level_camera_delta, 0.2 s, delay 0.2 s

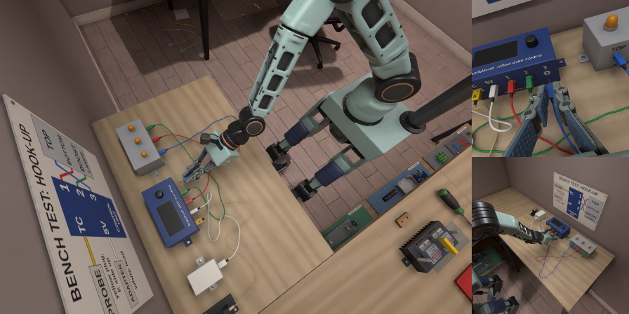R -104 685 204, -67 63 -40, -52 -1 85, 10. Camera 744, 7 93 37, 100 -7 0

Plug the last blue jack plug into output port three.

R487499491499500500490
